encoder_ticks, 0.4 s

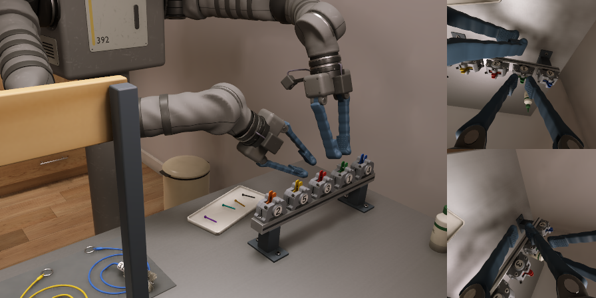R joints 59 18 -65 78 -118 53 -129, 658 102 95, 31 74 -59, 18 56 81, 16. L joints 91 23 -95 70 -126 85 -160, 722 123 146, 33 -3 -94, 8 100 0, 16. Camera 1105 -600 477, -65 65 -39, 70 71 3
2717,2251,1311,2932,707,2647,576,16,3088,2304,966,2843,619,3019,233,16

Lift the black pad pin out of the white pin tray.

2687,2339,1314,2986,847,2721,420,16,3078,2270,957,2863,669,3135,358,16
